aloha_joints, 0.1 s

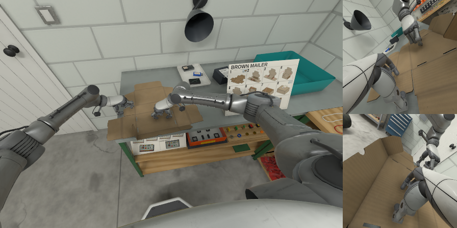R joints 50 39 -64 92 79 -49 -29, 622 -74 787, 1 1 -100, 16 99 1, 28, tips 15 20 122, 16 81 123, 7 47 80, -11 43 71. L joints 51 35 -52 65 108 -48 -63, 726 127 794, 8 -27 -96, -26 92 -29, 32, tips 14 -16 122, 17 -81 123, 7 -47 80, -11 -43 72. Torso joints 750. Base. Head -13 51. Camera 127 -16 1443, 61 -14 -78, -23 -97 0
[0.884, 0.618, -0.900, 1.130, 1.879, -0.841, -1.107, 0.31, 0.014, -0.016, 0.122, 0.017, -0.081, 0.123, 0.007, -0.047, 0.080, -0.011, -0.043, 0.072, 0.866, 0.688, -1.120, 1.613, 1.378, -0.852, -0.507, 0.27, 0.015, 0.020, 0.122, 0.016, 0.081, 0.123, 0.007, 0.047, 0.080, -0.011, 0.043, 0.071, 0.750, 0.000, 0.000, 0.000, -0.228, 0.890]

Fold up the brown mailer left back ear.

[0.903, 0.641, -0.921, 1.167, 1.892, -0.829, -1.071, 0.16, 0.015, -0.023, 0.122, 0.016, -0.082, 0.124, 0.007, -0.047, 0.080, -0.011, -0.043, 0.072, 0.856, 0.678, -1.127, 1.589, 1.383, -0.844, -0.531, 0.38, 0.013, 0.012, 0.125, 0.015, 0.088, 0.126, 0.007, 0.047, 0.080, -0.011, 0.043, 0.071, 0.750, 0.000, 0.000, 0.000, -0.228, 0.890]
